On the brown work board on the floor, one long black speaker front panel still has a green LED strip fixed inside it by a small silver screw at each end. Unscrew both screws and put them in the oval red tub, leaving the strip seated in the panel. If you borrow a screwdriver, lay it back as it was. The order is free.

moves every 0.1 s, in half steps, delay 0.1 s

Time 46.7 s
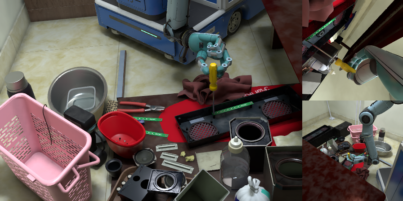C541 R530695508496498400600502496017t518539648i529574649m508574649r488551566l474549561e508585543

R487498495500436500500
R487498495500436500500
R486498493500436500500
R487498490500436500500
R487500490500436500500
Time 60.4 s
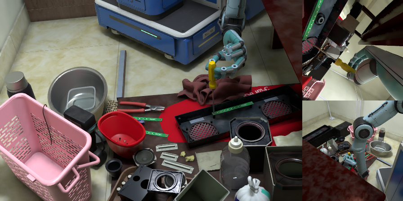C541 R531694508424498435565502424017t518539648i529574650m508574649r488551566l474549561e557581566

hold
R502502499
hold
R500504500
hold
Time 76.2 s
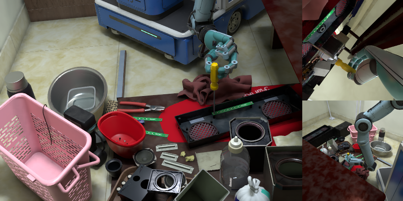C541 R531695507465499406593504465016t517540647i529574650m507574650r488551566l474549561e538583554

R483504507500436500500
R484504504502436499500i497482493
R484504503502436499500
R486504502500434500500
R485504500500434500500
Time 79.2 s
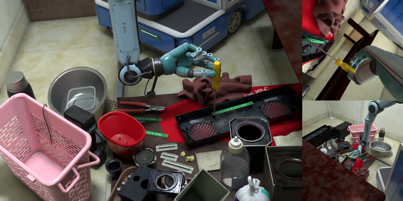C541 R530695507585499447553503585017t518540647i529574649m507574649r488551566l474549561e468584534

R504500509500548500500
R506500508500548500500
R505500507500550500500
R506500508500550500500
R508500508500548500500
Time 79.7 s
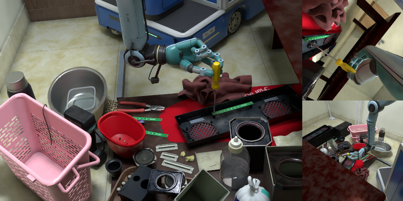C541 R530694507560499420580503560017t518540647i529574649m507574649r488551566l474549561e471581535

R507500506500548500500
R509500505498548501500
R509500505498550501500
R509500505498550501500
R509500505500550500500i497481493m500485493
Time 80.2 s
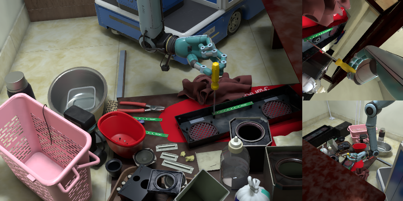C541 R530694507528500404596504528017t518539647i529574649m507574649r488551566l474549561e484582538

R510500504500550500500
R510500504498550501500
R510500504498550501500
R510500504498550501500
R510500502497550499500
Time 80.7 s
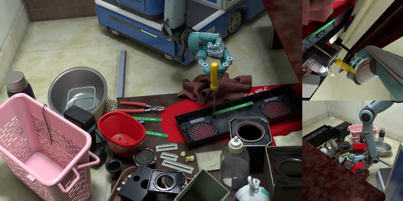C541 R531694507492500400600504492017t518539648i529574649m508573649r488551566l474549561e509583543

R512500502497550499500
R512500502500552500500
R513500501500552500500
R513500499500552500500
R512500497499550498500
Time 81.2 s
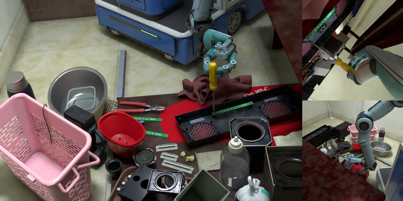C541 R531694507457499410590504457017t518539648i529574649m508573649r488551566l474549561e536582555

R512500497499550498500
R512500497500550500500
R513500495500550500500
R511500495500536500500
R508500499
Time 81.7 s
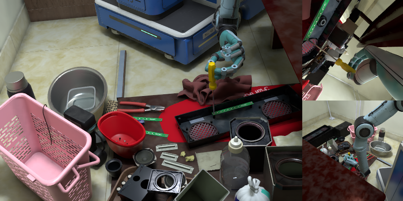C541 R531694507428499431569504428017t519539648i529574649m508573649r488551566l474549561e553581565

hold
hold
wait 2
R500502500
R500506500500498500500
R496506502500480500500
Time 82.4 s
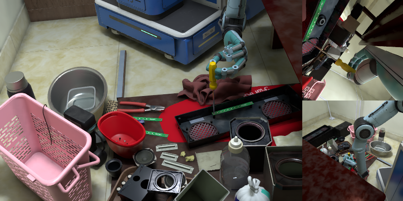C541 R532694508424499435565504424017t518539648i529574649m508573649r488551566l474549561e556581567

R493504505500460500500
R489504509500446500500
R489504509502440499500
R486506508502438499500
R485506506502438499500
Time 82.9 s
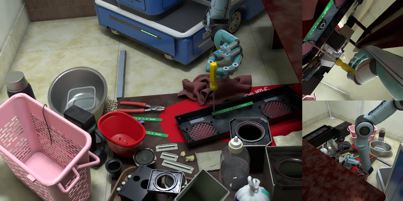C541 R532695507445499417583504445016t518539647i529574649m508574649r488551566l474549561e546582561

R485506506500436500500
R485504506500436500500
R485504506500436500500
R484504504502436499500
R484504503502436499500
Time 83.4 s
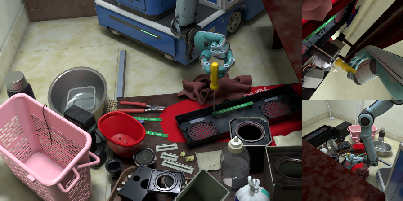C541 R531695507487499401599504487016t517540647i529574649m508574649r488551566l474549561e517584547

R486504502500436500500
R485504500500434500500
R487504499500434500500t507530489
R485504495501434502500
R487504495501436502500
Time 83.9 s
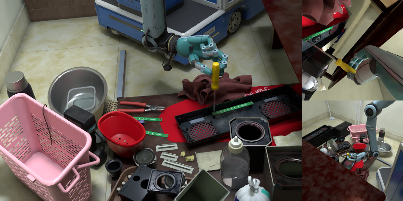C541 R531695507532498405595503532016t517540647i529574649m508574649r488551566l474549561e484582539

R486504493501436502500
R488502492501436502500
R490502491501436502500
R490504491501436502500
R491504489501436502500
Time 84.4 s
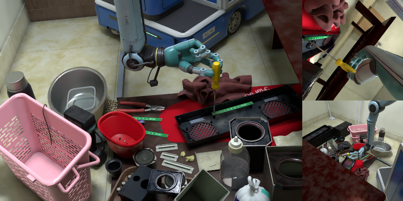C541 R530694507571498430570504571016t518539648i529574649m508574649r488551566l474549561e469582536

R493504488501436502500
R495504487501436502500
R496504491501442502500
R498502494501460502500
R499500498501482502500
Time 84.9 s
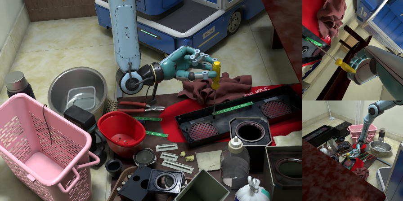C541 R530695507595498469531503595016t518539648i529574649m508574649r488551566l474549561e470589536

hold
hold
hold
hold
R500500500
R501500502500502500500
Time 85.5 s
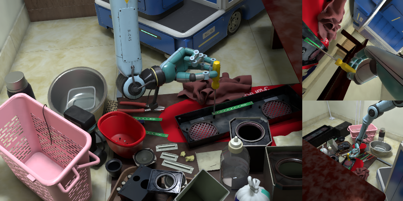C541 R530694507597499477524503597016t518539648i529574649m508574649r488551566l474549561e471591536

R502500504500516500500
R503500507500530500500
R502500510500542500500
R502500510500546500500
R502500510500548500500
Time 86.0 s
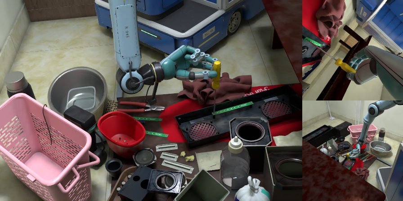C541 R530694507593499462538503593017t519539648i529574649m508573649r488551566l474549561e469587535

R504500509500548500500
R504500509500548500500
R504500509500548500500
R506500508500548500500
R506498508500548500500
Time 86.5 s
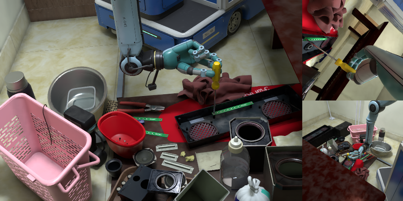C541 R530694507573499432568503573017t519539648i529574649m508573649r488551566l474549561e469582536

R508500508500548500500
R507500506500550500500t505531487i496481493m499487494
R507500506500550500500
R509500507500548500500
R509498505498548501500
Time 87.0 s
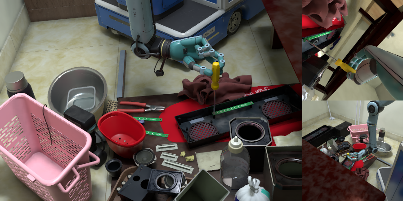C541 R530694507544500410590503544017t518539648i528574649m508573649r488551566l474549561e478581538

R509498505498548501500
R510500504497550499500
R510500502497550499500
R510500502497550499500
R510498504500550500500
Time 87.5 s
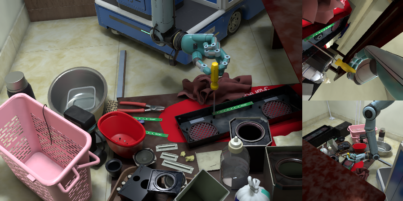C541 R531694507509499400599504509017t518539648i528574649m508573649r488551566l474549561e498582542

R512500503500550500500
R513500501498550501500
R513500499497550499500
R513498499497550499500
R513498499499550498500
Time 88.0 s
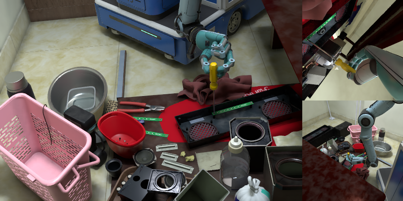C541 R531694507473499404596504473017t518539648i528574649m508573649r488551566l474549561e526583552

R513500499500550500500
R512500497500550500500
R514500496499550498500
R514498496499550498500
R514500496499548498500
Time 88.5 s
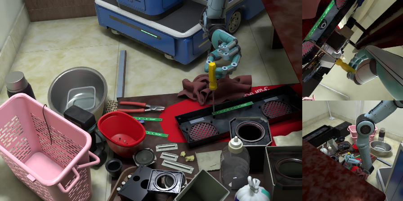C541 R531694507441499420580504441017t518539648i528574649m508573649r488551566l474549561e547581563

R511500495499534498500
hold
hold
R502500499500502500500
hold
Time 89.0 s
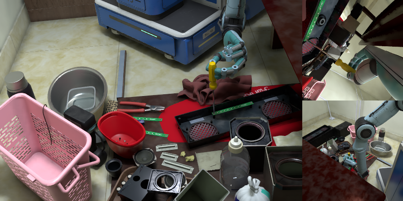C541 R531694507424499435565503424017t518539648i528574649m508573649r488551566l474549561e555581568

hold
R500502500
R500504500500496500500
R497506503500480500500
R492504506500460500500
R489504509500446500500
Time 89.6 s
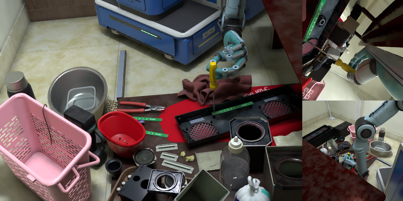C541 R532695507427499432568504427017t518539648i528574649m508573649r488551566l474549561e554581568

R488504507500440500500
R488504507500438500500
R488504507500438500500
R488504507502436499500
R485504506502436499500
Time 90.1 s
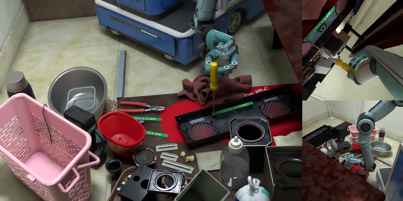C541 R531695507461499408592504461016t517540647i528574649m508574649r488551566l474549561e536583557

R484504504501436497500
R484504504499436498500
R484504503500436500500
R486504502500436500500
R485504500500434500500
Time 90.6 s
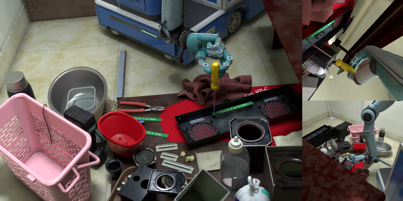C541 R531695507505499400600503505016t517540647i527574650m508574649r488551566l474549561e502583544

R487502499500434500500
R486502497500434500500
R485502495503436501500t507529489m499485493
R486502493501436502500
R487502490501436502500
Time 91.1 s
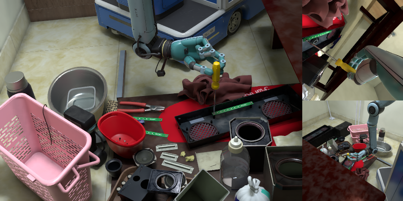C541 R530695508553498415585503553016t517540647i528574650m508574649r488551566l474549561e473582539

R490504491501436502500
R492504490501436502500
R491502489501436502500
R493502488501436502500
R493504488501436502500
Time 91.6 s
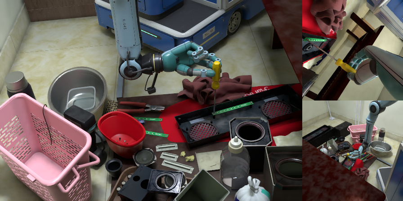C541 R530695507583498444556504583016t517540647i528574650m507574649r488551566l474549561e468584537

R496504491501440502500
R498502494501460502500
R499498498501482502500
hold
hold
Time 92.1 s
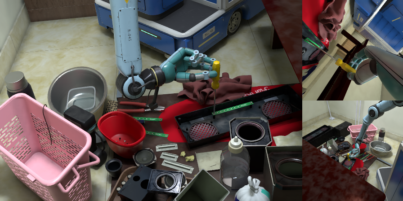C541 R529694507597499477523504597016t518540647i528574650m507574649r488551566l474549561e471591537

hold
R501500502500506500500
R502500506500522500500
R503498507500538500500
R504500509500546500500
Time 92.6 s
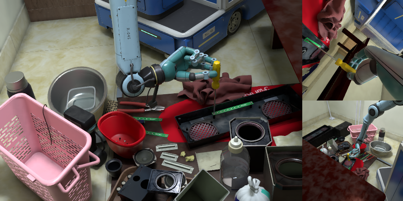C541 R530694507595499470530504595016t518540647i528574650m507574649r488551566l474549561e470590537

R502500510500548500500
R502500510500548500500
R502500510500548500500
R504500509500548500500
R506500508500548500500
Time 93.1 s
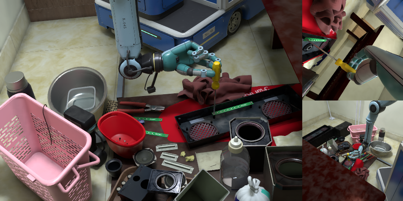C541 R530694507578499438562504578017t518539648i528574649m507574649r488551566l474549561e468583537

R506500508500548500500
R506500508500548500500
R508500508499548498500
R508500508499548498500
R508500508500548500500
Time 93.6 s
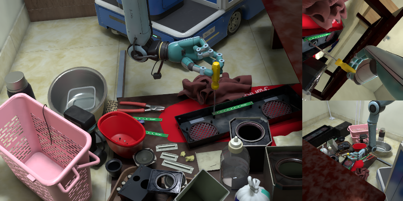C541 R530694507551499414586504551017t518539648i528574649m507573649r488551566l474549561e474580539

R509500507500550500500
R510500504498550501500
R510500504497550499500
R509500505497550499500
R509498505499550498500t505530488i498482493m499486494
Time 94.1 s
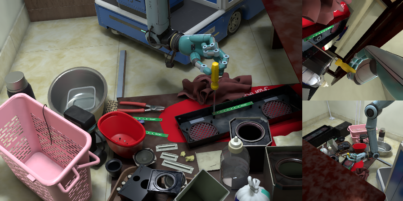C541 R531694507517499401598504517017t518539648i528574649m507573649r488551566l474549561e491581542

R510500502500550500500
R512500502498550501500
R512500502498550501500
R512500502498550501500
R512500502499550498500
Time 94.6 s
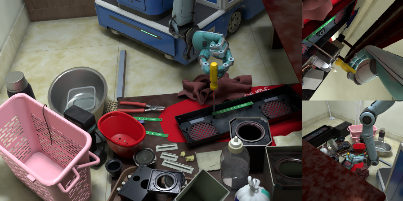C541 R531694507481499402598504481017t518539648i529573649m507573649r488551566l474549561e517582550

R511500500499550498500
R513500499500550500500
R513500499498550501500
R513500499500552500500
R512500497499552498500
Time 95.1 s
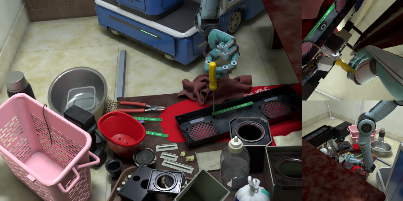C541 R531694507448499415585504448017t518539648i529574649m507573649r488551566l474549561e541582561

R513498495499550498500
R511500495500542500500
R510500498500528500500
hold
hold
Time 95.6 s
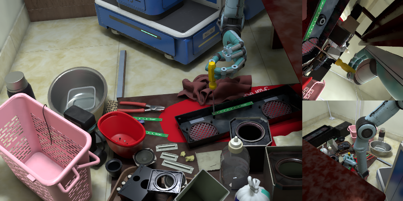C541 R531694508425499434566504425017t519539648i529574649m507573649r488551566l474549561e553581569

hold
Rt504531488m500487495
hold
R500504500
R498506501500490500500
R494506502500470500500
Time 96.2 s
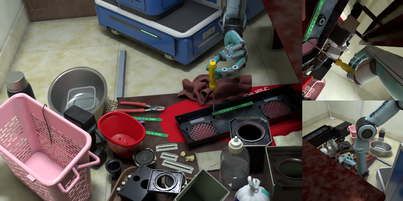C541 R532694508424499435565503424017t518539648i529573649m508573649r488551566l474549561e554581570

R490504506502452499500
R489504509502442499500
R489504509502440499500
R488506507500438500500
R486506508500438500500
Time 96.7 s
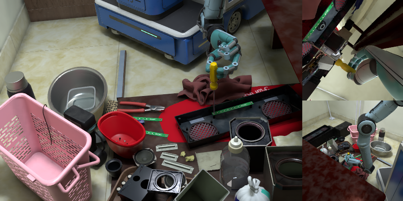C541 R532694507452499413587503452016t518539648i529574649m508573649r488551566l474549561e543582563

R485506506500436500500
R483504507502436499500
R485504506502436499500
R484504504502436499500
R486504502500434500500
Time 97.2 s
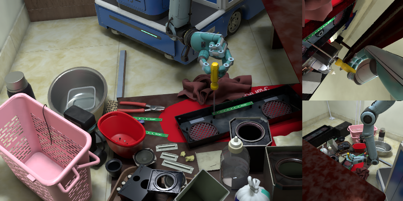C541 R531694507495499400600503495016t517539648i529574649m508574650r488551566l474549561e513583549

R486504502501434502500
R485504500501434502500
R484504498501436502500
R486504497503436501500
R487504495503436501500
